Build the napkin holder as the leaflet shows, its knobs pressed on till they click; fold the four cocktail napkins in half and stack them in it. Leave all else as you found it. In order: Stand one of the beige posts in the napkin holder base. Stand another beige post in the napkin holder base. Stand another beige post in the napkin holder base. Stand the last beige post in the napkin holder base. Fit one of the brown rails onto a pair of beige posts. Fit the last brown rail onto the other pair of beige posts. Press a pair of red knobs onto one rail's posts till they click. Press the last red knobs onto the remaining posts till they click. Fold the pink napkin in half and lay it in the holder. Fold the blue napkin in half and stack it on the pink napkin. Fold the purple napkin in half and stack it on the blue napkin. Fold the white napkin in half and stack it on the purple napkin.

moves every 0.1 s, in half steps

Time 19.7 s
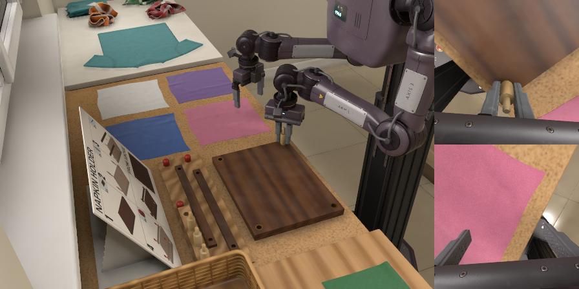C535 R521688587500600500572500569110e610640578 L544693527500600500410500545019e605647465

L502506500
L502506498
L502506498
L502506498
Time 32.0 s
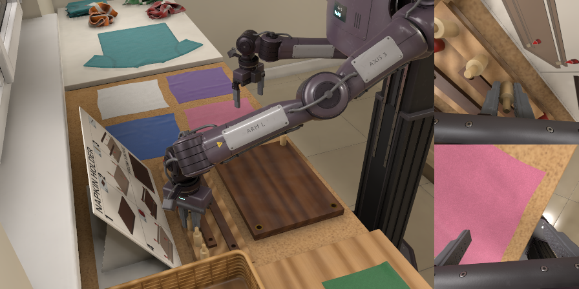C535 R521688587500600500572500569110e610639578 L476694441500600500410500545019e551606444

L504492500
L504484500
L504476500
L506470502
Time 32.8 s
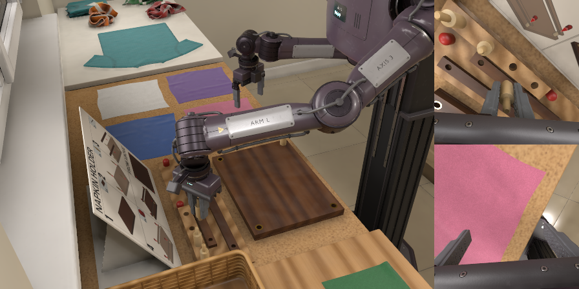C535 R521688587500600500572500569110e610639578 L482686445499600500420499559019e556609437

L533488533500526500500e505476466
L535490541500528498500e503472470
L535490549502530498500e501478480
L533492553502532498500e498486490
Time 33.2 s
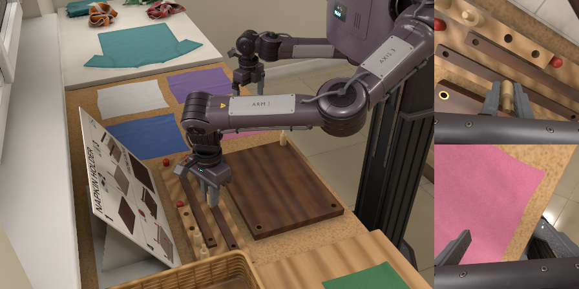C535 R521688587500600500572500569110e610639578 L490684455500600500435500576019e557604430

L528496557500532498500e496492500
L522496563500524500500e490496510
L518498569500516500500e486490516
L518500581500512500500e475480523
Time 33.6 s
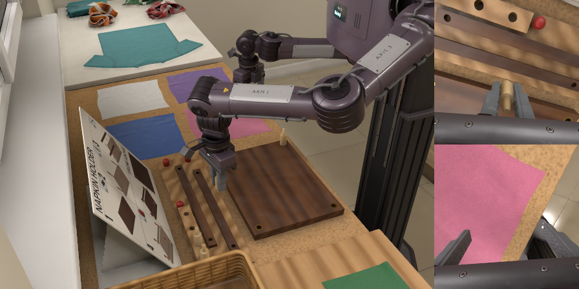C535 R521688587500600500572500569110e610640578 L494684467500600500448500585019e556602431

L515500590500512500500e467472533
L513500596500512500500e461466545
L509500598500512500500e462474557
L505500598502512500500
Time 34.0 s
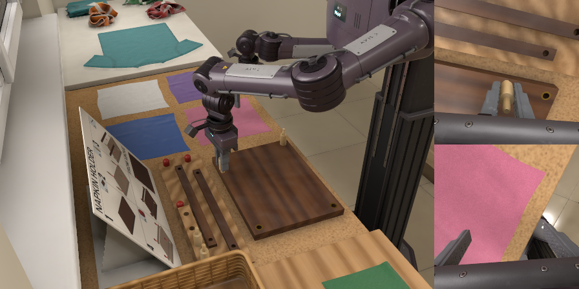C535 R521688587500600500572500569110e610640578 L496685491500600500457500590019e548596441

L501502592502510500500
L496506578
L494508564
L495508546
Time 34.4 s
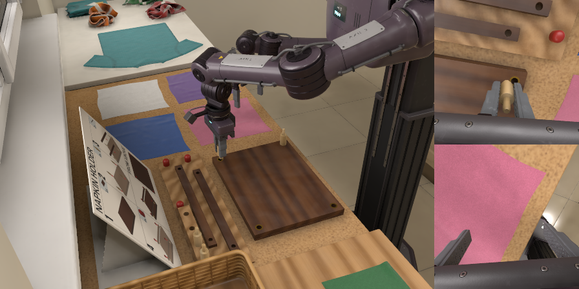C535 R521688587500600500572500569110e610640578 L495687508500600500460500592019e544598456

L497506528
L500502512
hold
hold
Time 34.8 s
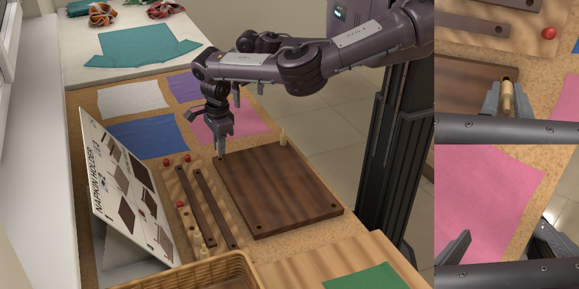C535 R521688587500600500572500569110e610640578 L494687510500600500460500592019e543598460

L502502498
L500506498
L502508498
L502508498
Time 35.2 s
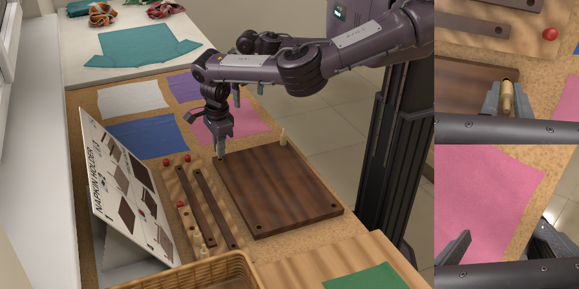C535 R521688587500600500572500569110e610640578 L494689510500600500460500592019e543598460

L502506498
L504506498
L504506498
L502506498
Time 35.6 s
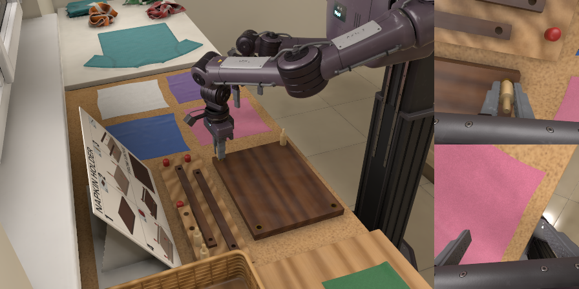C535 R521688587500600500572500569110e610640578 L494691510500600500460500592019e544599460

L502506500
L502508500
L502508500
L502506498
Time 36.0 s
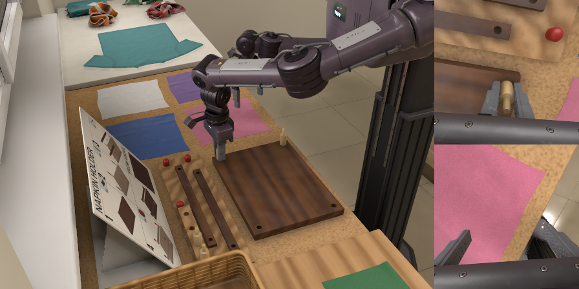C535 R521688587500600500572500569110e610640578 L494693510500600500460500592019e544600461

L502504498
L504506498
L502506498
L502506498
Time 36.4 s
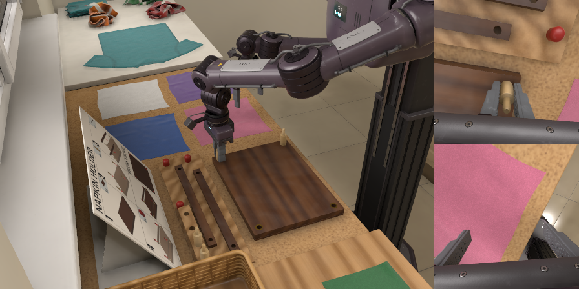C535 R521688587500600500572500569110e610639578 L494693510500600500460500592019e544600462

hold
hold
L502480498
L504456498500500500519
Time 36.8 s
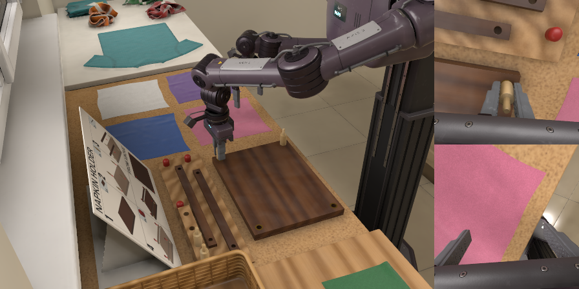C535 R521688587500600500572500569110e610640578 L494691510500600500460500592019e544600461

L504462498
hold
hold
hold
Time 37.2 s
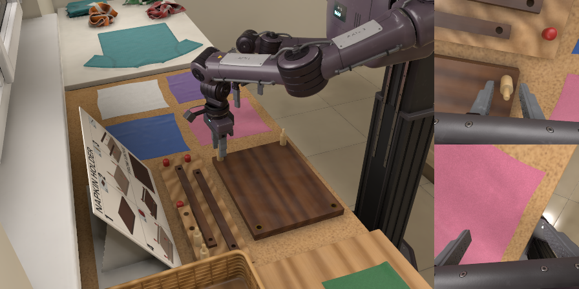C535 R521688587500600500572500569110e610640578 L494687510500600500460500592038e543598460

hold
L502496498
L502488498
L502478498
L502468498e492478496
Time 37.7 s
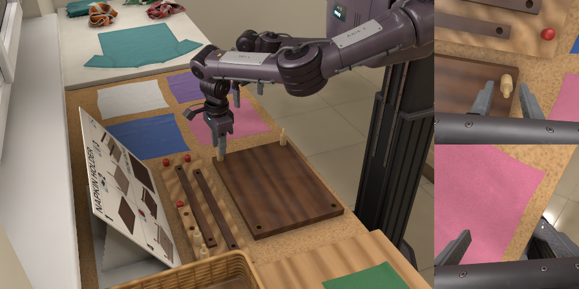C535 R521688587500600500572500569110e610640578 L494685510500600500460500592038e543597459

L502458500e490468494
L502454500e490464494
L502456492e490458490
L499462462e497460468
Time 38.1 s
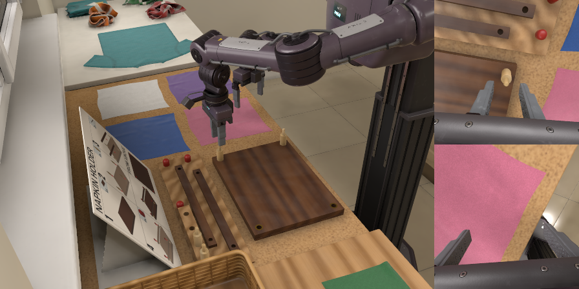C535 R521688587500600500572500569110e610640578 L494676510500600500460500592038e541589457

L492470430500498500500e503462450
L488484414500494500500e510468444
L489494410500492500500e511484450
L489500412500492500500e515494452
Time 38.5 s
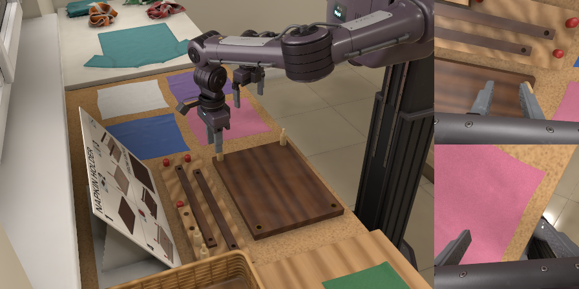C535 R521688587500600500572500569110e610639578 L491672492500600500456500590038e543583444

L488500414500490500500e515492456
L489500412500490500500e515494460
L487502410500490500500
L489504410500492500500
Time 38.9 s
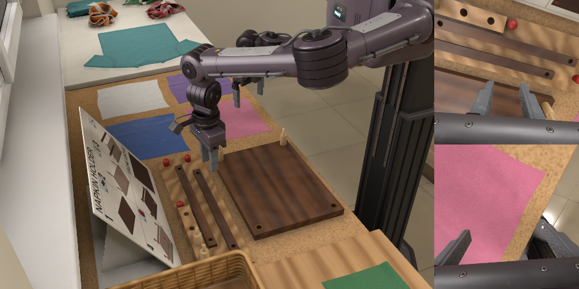C535 R521688587500600500572500569110e610640578 L488672472500600500450500586038e547582435

L489506408500492500500
L487508408500490500500
L487510408500490500500
L487510408500492500500
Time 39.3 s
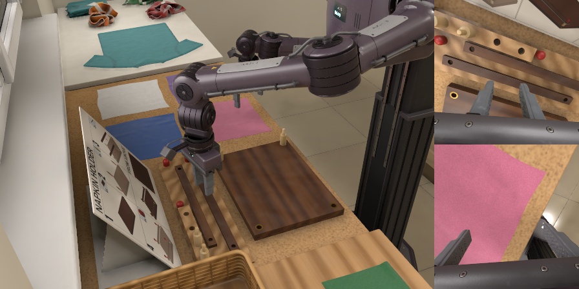C535 R521688587500600500572500569110e610640578 L485674454500600500445500583038e550582429

L487512408498492502500
L488512416498492502500
L492512428500492500500
L493508448500494500500
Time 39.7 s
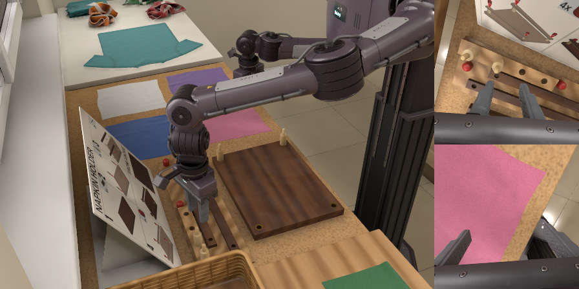C535 R521688587500600500572500569110e610640578 L481677433500600500439500579038e551584428

L497506466
L500502484
hold
hold
hold
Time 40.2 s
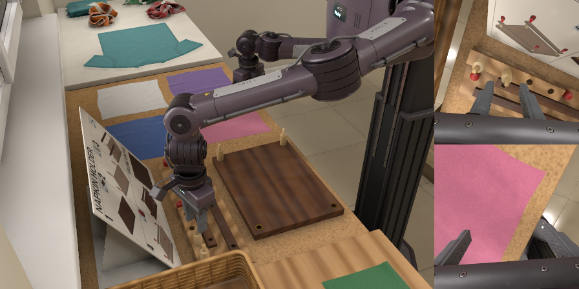C535 R521688587500600500572500569110e610639578 L481678428500600500438500579038e550584429

hold
L504498502
hold
L504498502
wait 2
L502508500
L502518500
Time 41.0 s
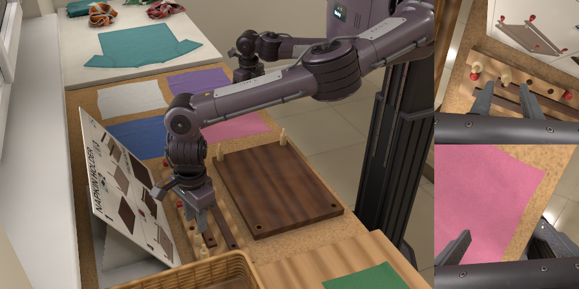C535 R521688587500600500572500569110e610639578 L481679428500600500438500578038e550585430

L502532500
L500542500
L502546500
L504542500500500502497
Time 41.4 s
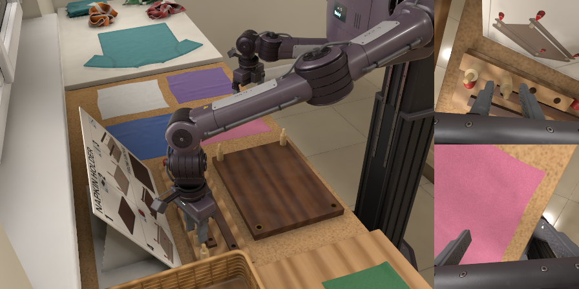C535 R521688587500600500572500569110e610640578 L480688427500600500438500578038e548590436

L504534502
L504522502
L504508502
hold
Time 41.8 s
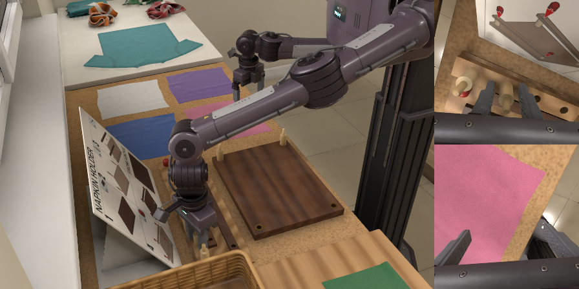C535 R521688587500600500572500569110e610639578 L480694428500600500438500579035e548594439

L504498500
L504498500500498500465
hold
L506498502500500500500
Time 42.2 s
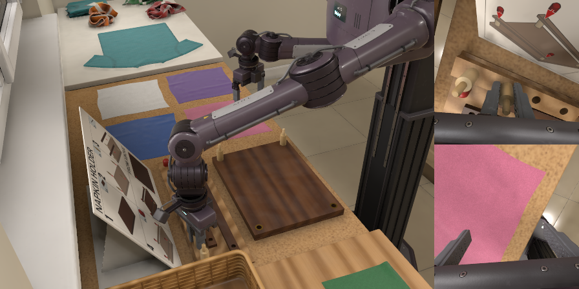C535 R521688587500600500572500569110e610639578 L480694428500600500437500578019e547594441

hold
hold
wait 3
L506496500
hold
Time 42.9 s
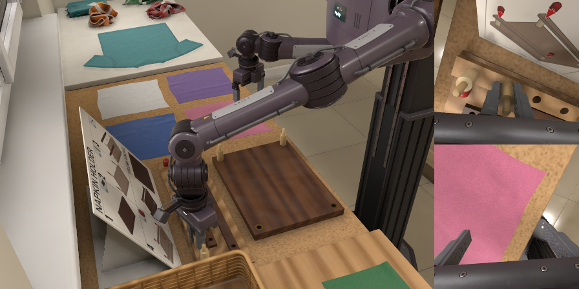C535 R521688587500600500572500569110e610640578 L480694427500600500438500578019e547594440

hold
hold
L506490502
L506480502
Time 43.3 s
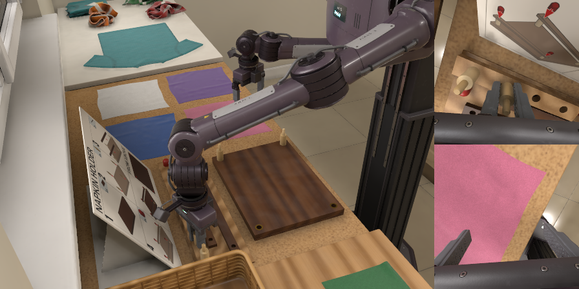C535 R521688587500600500572500569110e610640578 L480693428500600500438500578019e548593439

L506472500
L510470502
L530472509
L554474518500502498500
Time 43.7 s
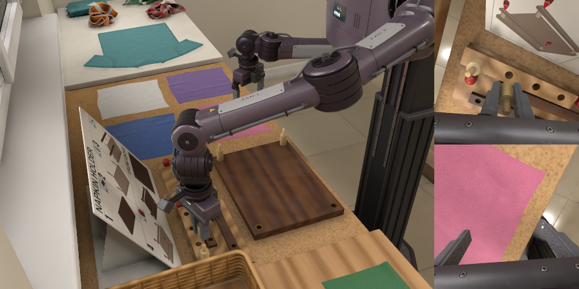C535 R521688587500600500572500569110e610640578 L485687429500600500438500578019e552590429

L565474520e546480431
L577482524502504500500e554484434
L591494531502508500500e562496438
L599500535500508500500e564502446
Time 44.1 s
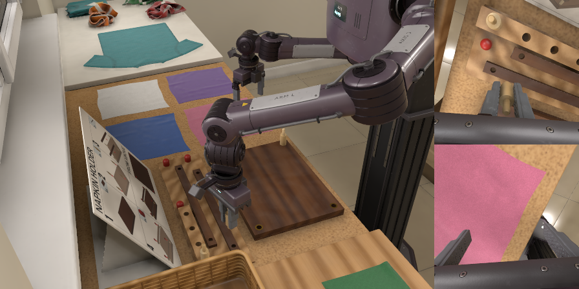C535 R521688587500600500572500569110e610639578 L502684434499600500441500581019e565587413

L601500535500506500500e557500456
L601500533500506498500
L601500533502508498500
L601500535502508500500
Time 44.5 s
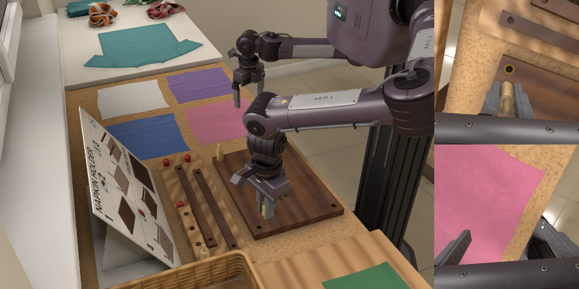C535 R521688587500600500572500569110e610640578 L525684442499600500445500584019e579587404

L603500535500506500500
L603500535500506498500e549498479
L601502533500508498500e544496483
L601502533500508500500e550504485
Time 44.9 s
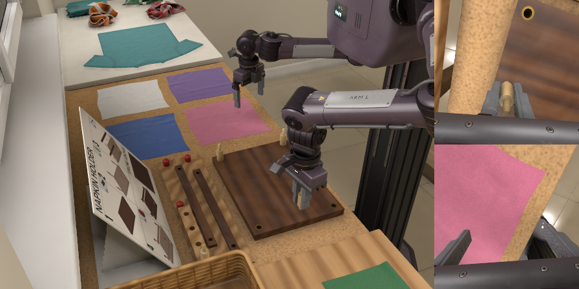C535 R521688587500600500572500569110e610639578 L547685449500600500450500587019e591587399

L599502533500506500500
L587504528
L569506524500502498500
L551508519
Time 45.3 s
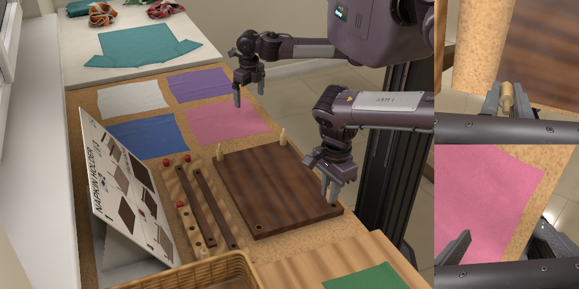C535 R521688586500600500572500569110e610640578 L564686454500600500452500588019e600588397

L534508513
L516504506
hold
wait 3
L500500500
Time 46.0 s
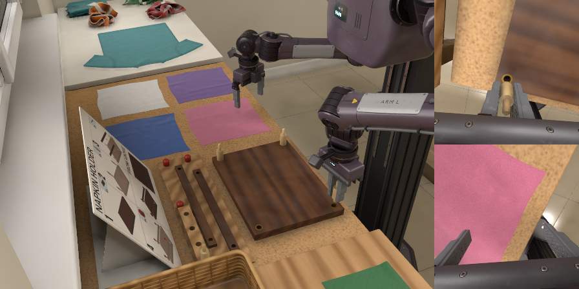C535 R521688586500600500572500569110e610640578 L568687456500600500452500588019e602589396

L498500502
L498500502
hold
hold
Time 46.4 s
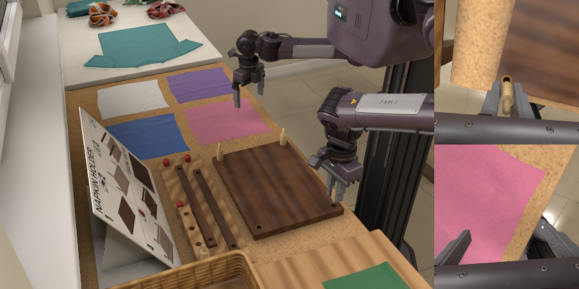C535 R521688586500600500572500569110e610640578 L568687456500600500452500588019e602589397

hold
L502504502
L500508500
L500508500
L500506500
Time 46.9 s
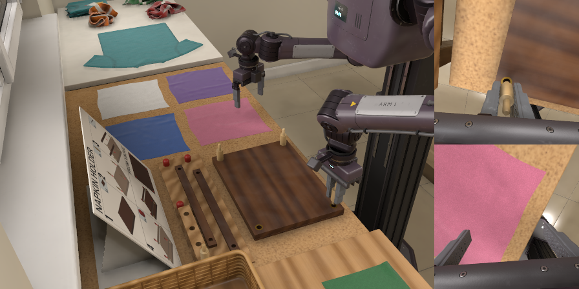C535 R521688586500600500572500569110e610640578 L567689456500600500452500588019e602590397

L502506502500500502500
L502506502
L502508502
L502508502
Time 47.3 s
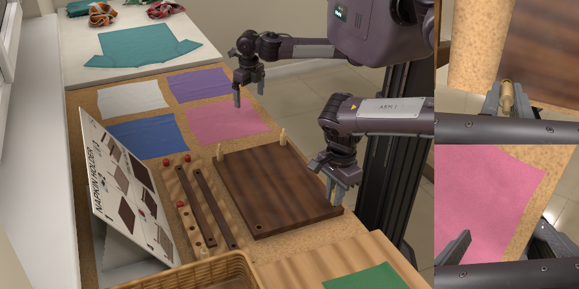C535 R521688586500600500572500569110e610640578 L567690455500600500452500588019e602590397

L502506502
L502506500
L502508500
L500508502
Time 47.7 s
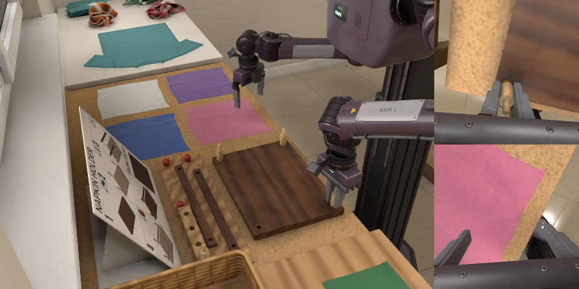C535 R521688586500600500572500569110e610640578 L568692455500600500452500588019e602591397

L500506502
L502506502
L502506502
L502504502
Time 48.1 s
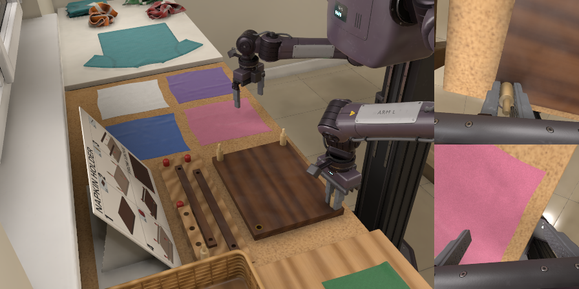C535 R521688587500600500572500569110e610640578 L567694456500600500452500588019e601592397

hold
hold
L502478500
L502454500500500500519
L502464502
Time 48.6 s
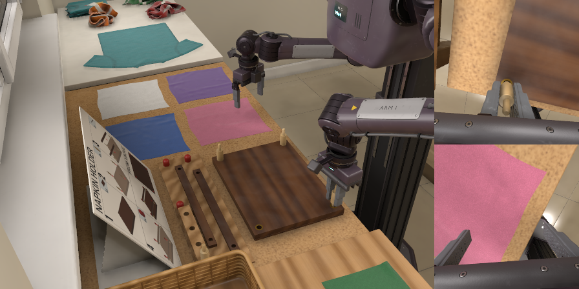C535 R521688586500600500572500569110e610640578 L568689455500600500452500588019e602590397

L502488502
hold
hold
hold
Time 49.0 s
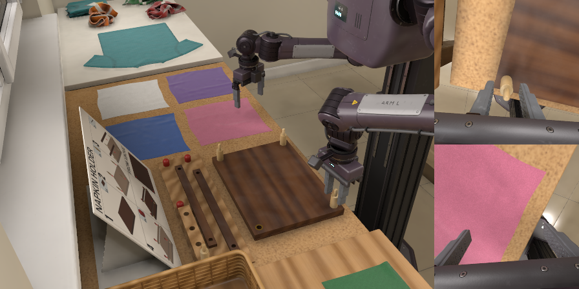C535 R521688586500600500572500569110e610640578 L568688456500600500452500588038e602589397

L500496502
L500488502
L502480502
L502468500
